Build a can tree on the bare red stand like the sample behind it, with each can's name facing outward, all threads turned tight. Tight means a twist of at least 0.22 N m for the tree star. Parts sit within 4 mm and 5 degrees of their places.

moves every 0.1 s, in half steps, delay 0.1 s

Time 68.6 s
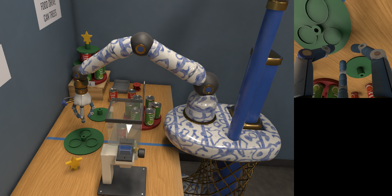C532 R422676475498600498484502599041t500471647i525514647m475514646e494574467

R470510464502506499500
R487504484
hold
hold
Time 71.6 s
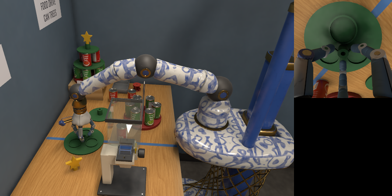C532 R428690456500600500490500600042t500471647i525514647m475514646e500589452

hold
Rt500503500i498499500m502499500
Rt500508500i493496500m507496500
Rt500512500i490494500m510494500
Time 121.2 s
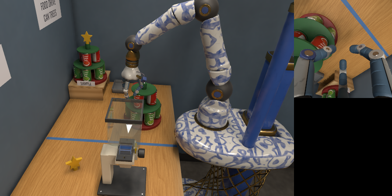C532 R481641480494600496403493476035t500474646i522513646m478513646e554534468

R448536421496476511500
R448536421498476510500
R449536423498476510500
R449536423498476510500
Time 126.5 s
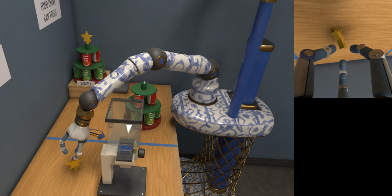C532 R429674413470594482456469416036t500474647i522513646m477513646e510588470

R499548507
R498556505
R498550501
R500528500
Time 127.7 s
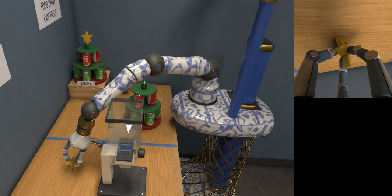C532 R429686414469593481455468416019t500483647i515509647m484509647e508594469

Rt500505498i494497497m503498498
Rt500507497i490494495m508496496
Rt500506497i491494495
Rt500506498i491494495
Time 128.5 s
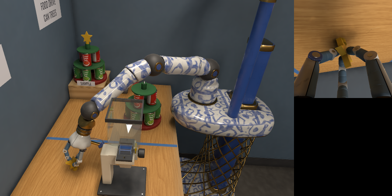C532 R429686414469593481455468416013t500487646i514509647m488505645e508594469

R503472505
R507448514500502500500
R519440542499508498500i491493495m505502499
R533446569501512497500
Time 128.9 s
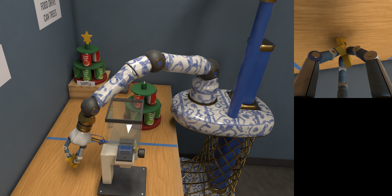C532 R429680415469593481455468417013t500487646i514509647m488506645e509588471

R540452583501512497500
R540456587502514499500
R540458587502514499500
R542458586501514497500
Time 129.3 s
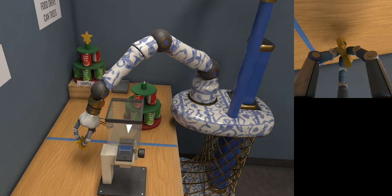C532 R437670431467593484447468421013t500487646i514509647m488506645e516568479

R540458587501514497500
R540458587501512497500
R540458587501512497500
R542458586502514499500i491492495m505503499
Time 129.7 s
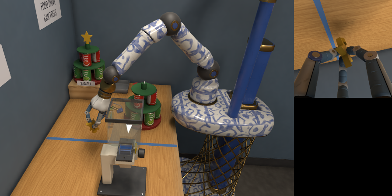C532 R446660450466593487440469427013t500487646i514508647m488506645e525553489

R541458585500514500500
R541458585500514500500
R540460587501514497500i490495495m505497497
R538460584501512497500
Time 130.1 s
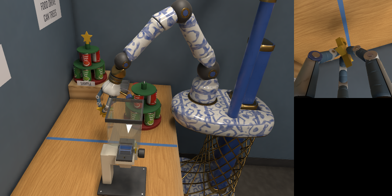C532 R454651469465593491433468433013t500487646i515508647m488507645e537542498

R533466569502510499500
R525474553502508499500
R513486529
Rt500504498i491493495m505501498
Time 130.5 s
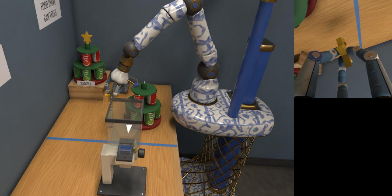C532 R461644484464593494428468439012t500487646i514509647m488505644e547536505

hold
hold
B499500500
B490500500
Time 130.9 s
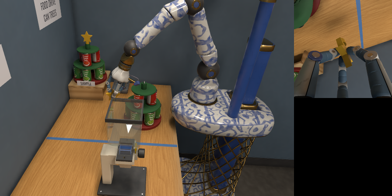C532 R462643485465593494427469439012t500487646i514509647m489505644e548536505

B476500500
B465500500
Ri492492495m505502499 B465501501
B475501501
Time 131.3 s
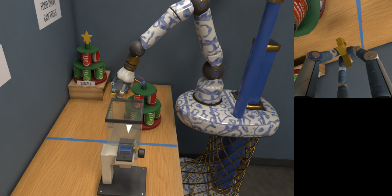C532 R471643485465594494427469439012t500487646i514509647m489505644e557536505

hold
hold
Ri490495495m504498498
hold
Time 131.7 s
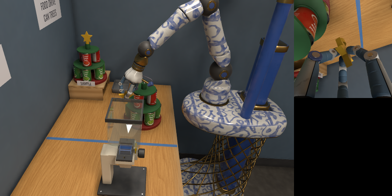C532 R477643485465593494427469439012t500487646i515508647m489506645e563536504

hold
hold
R502470504
R506440508i491493495m506501498
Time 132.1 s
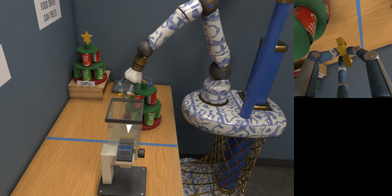C532 R477643485465594494427469439012t500487646i514509647m488504645e563536504

R519422524500504500500
R528420542500510500500
R542436561499516498500
R554456576499522498500
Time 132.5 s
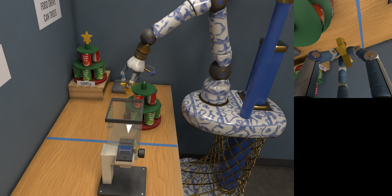C532 R481628490465593495425469441012t500487646i514508647m489505644e575532506

R558472583500524500500
R557484581500522500500
R547496566500518500500
R533504546502512499500
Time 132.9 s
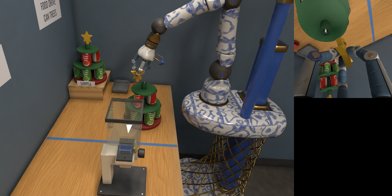C532 R492621507464593500417468454012t500487646i515508647m489505644e590529507

R516506523
R505504506501502497500
Ri492493495m505501498
hold
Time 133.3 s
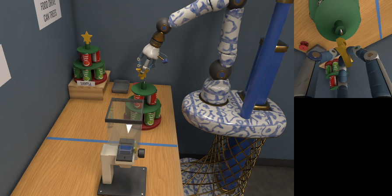C532 R497622513465593503414469459012t500487646i515508647m489505644e594529507

hold
R502500499500498500500
R504500495498496501500
R506500495497496499500
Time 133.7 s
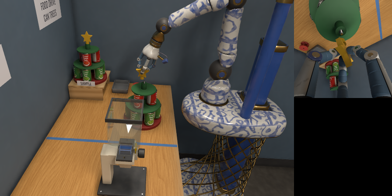C532 R497622513465594503414469458012t500487646i515508647m489505644e594529507

R508502494497496499500
R506502495497496499500
R506502495496496500500
R506502495496494500500
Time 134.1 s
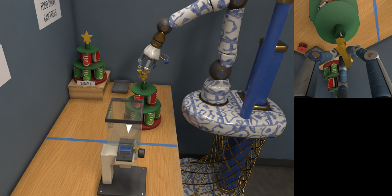C532 R499622512465594500416469456012t500487646i515508647m489505644e595529507

R506500495
R504502495
R501504497500498500500
R500506500m505502499
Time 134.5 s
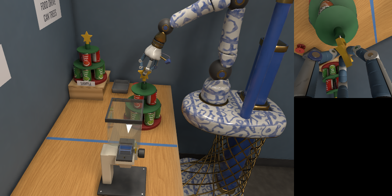C532 R500623511465594497417468455012t500487646i515508647m489505644e596529507

R501508502
R500510500
R500498500
Ri492491496m506501498
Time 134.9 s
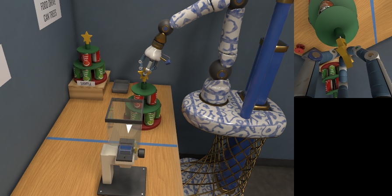C532 R500624511465594497417467454011t500489645i515509646m489506645e595529507

hold
Ri489494495m503498498
hold
hold
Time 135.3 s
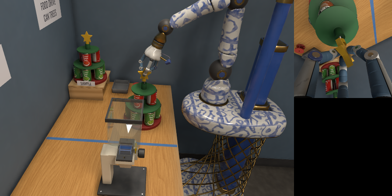C532 R500623511465594497417468454011t500488645i516508647m490505644e595529507

R500500500497500499500
R503498501492500497500
R503498501492500497500
Ri491493495m505501498
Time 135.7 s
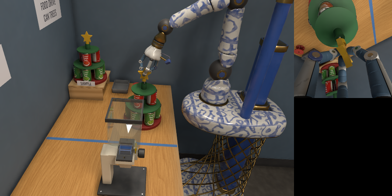C532 R500623511466594494417467455011t500488645i514509647m489504644e595529508

R500500500
R500504500
R501508502
R500510500
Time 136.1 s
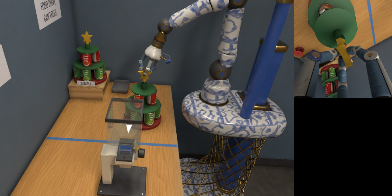C532 R500624511467594493417467455011t500488645i515509647m489504644e595529508

R500510500
R500510500
R500508500
R500498500
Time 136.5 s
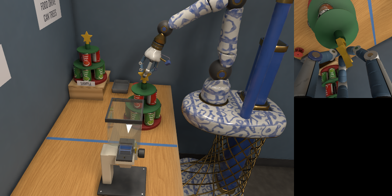C532 R500626511466594493417467455011t500488645i515509647m489504644e593529508

R500498500
hold
Ri492493496m505502499
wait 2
R504500498500534500500
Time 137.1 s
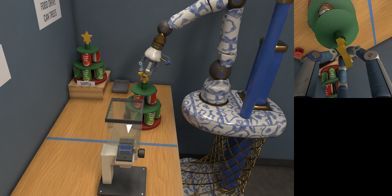C532 R500626511467594493417467455011t500488645i515509647m489504644e594529508

R504500495500568500500
R504500495500578500500i490494495m503499498
R504500494500578500500
R502500495500580500500
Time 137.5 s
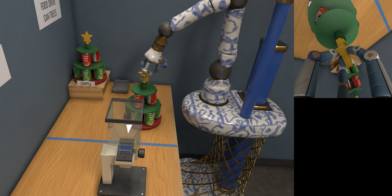C532 R501626511467594506406467491011t500488645i515509647m490505644e595529507

R502500495500574500500
R498500496496546497500t500494501i498498498m496504501
R496500500495516494500t500482502i512507500m482512503
R495498503494502492500t500470502i522512500m474517503
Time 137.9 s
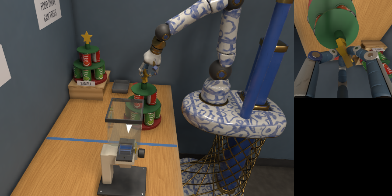C532 R501626510474594521412468536012t500487645i515509647m489504644e590529506

R494498501494500492500t500474501i522513500m476515502
R494498501492500493500
R495500503492500493500
R493500504494500492500
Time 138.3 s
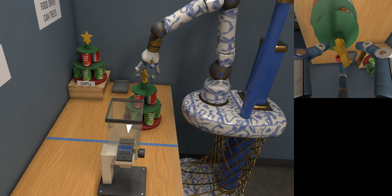C532 R500626510480597516411475539067t500458647i536521647m464521647e586530507

R493498504494500492500
R495498503494500492500
R495498503494498492500
R494498501494498492500
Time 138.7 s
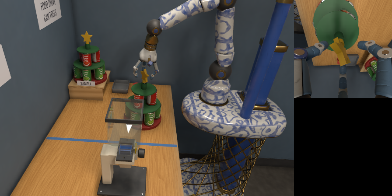C532 R499625511486598511410483540072t500456647i538522646m462522647e582530508

R494498501494500492500
R495500503494500492500
R495500503494500492500
R495500503494500492500
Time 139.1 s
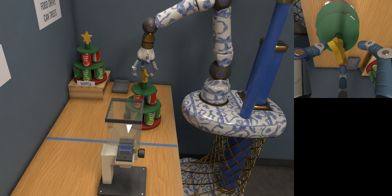C532 R498625511492600506409490540072t500456647i538522646m462522647e578531509

R495498503494500492500
R495498503495500494500
R495500503495500494500
R496498500495500496500
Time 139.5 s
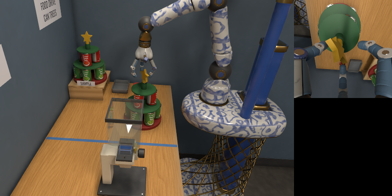C532 R497625511498600502408498540072t500456647i538522646m462522647e574532511

R498500501
hold
hold
R489500483500494500500
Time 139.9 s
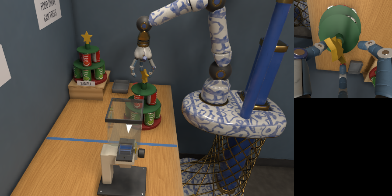C532 R496625511500600500408500540072t500456647i538522646m462522647e573532511

R477498469500488500500
R457498473500484500500
R444500486500482500500
R443502511501480502500t500502499
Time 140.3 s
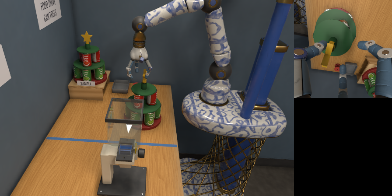C532 R490625506501600500405501531073t500454647i538522646m462522647e568534511

R457502535501480502500
R487500549500480500500
R514500549500480500500t500503500
R541500533501480502500t500501500
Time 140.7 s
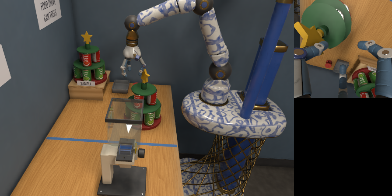C532 R483625514501600500401501516072t500457646i538522646m462522647e561537514

R556500509501480502500
R556500478500480500500t500498500
R543500453499480498500
R517500437499480498500t500497500
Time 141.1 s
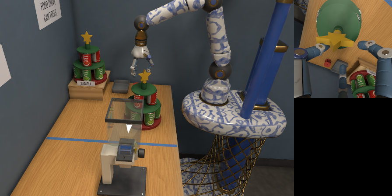C532 R494625513500600500400500501071t500459646i538522646m462522647e570533513

R491500433500480500500t500497501
R462500447500480500500t500498501
R444500470499480498500
R444500504500480500500
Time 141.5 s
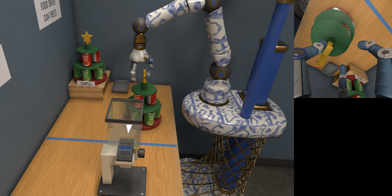C532 R490625501500600500401500485074t500453647i538522646m462522647e568534511

R455500530500480500500
R481500546500480500500t500503499
R508502552499480503500t500503499
R539500541499480503500
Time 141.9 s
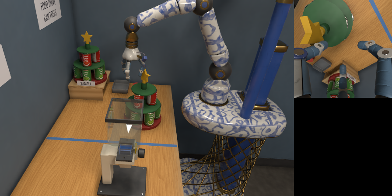C532 R483626507501600500405501470072t500456647i538522646m462522647e560537514

R557500520500480500500
R561500487502480499500
R553500459502480499500t500498500
R531500442500480500500t500497501
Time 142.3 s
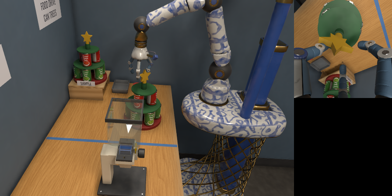C532 R495626509500600500410500456071t500458646i538522646m462522647e570533513

R503500436499480498500
R474500444499480498500
R451500462500480500500
R447500493500480500500
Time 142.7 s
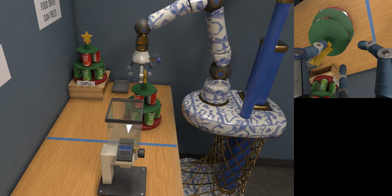C532 R493626497500600500418500442074t500453647i538522646m462522647e570533511

R453500522500480500500t500503499
R473500545498480501500t500504499
R501502555500478500500
R533500546500480500500
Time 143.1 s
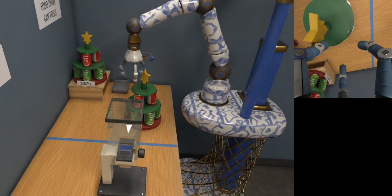C532 R486626502500600500428500430071t500458646i538522646m462522647e562536513

R555500528500480500500
R565500500500480500500t500498501
R561500474500480500500t500497501
R539500449500480500500
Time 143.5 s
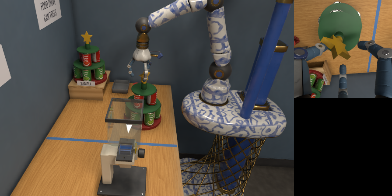C532 R497626506500600500440500420071t500458646i538522646m462522647e571533513

R515500436500480500500t500498500
R484500443500480500500
R460500457499480498500
R448500486499480498500t500503500
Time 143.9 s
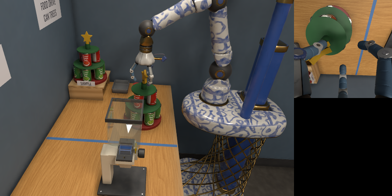C532 R498626494500600500453500412075t500453647i538522646m462522647e574532510

R450500516500480500500
R472500541500480500500t500503499
R495502556500480500500t500501499
R525500553501480502500
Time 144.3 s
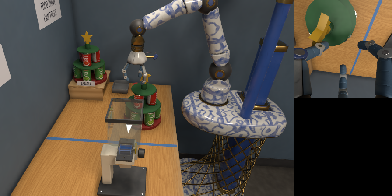C532 R490626498501600500467500406071t500458646i538522646m462522647e565535513

R548500541501480502500
R550500519500484500500t500497501
R538500501500490500500t500497501
R522500495500494500500
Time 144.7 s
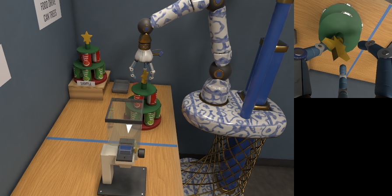C532 R499626505499600500480500402072t500457646i538522646m462522647e573532513

hold
Rt500499500
hold
R500500500499502498500i498499500m503499500
